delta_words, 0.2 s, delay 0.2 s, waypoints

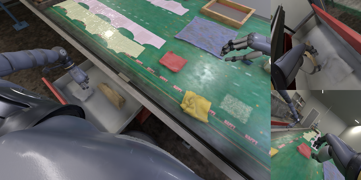R 378 337 339, -51 82 27, -73 -57 38, 21, tips 15 29 124, 23 65 125, 6 65 125, -10 40 66, -21 39 60. L -348 625 370, -9 99 9, -73 -13 67, 38, tips 15 -20 124, 24 -74 125, 6 -74 125, -10 -41 65, -21 -40 59. Base. Head 22 62. Camera 1348, 0 88 47, 100 0 0

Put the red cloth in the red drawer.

R right 0 open 1t500500500i500500500m500500500r500500500l501500499 L right 20 up 78 near 8 ccw 1 close 3t500499500i500502500m500501501r500500500l501500499 B500500500 E504500
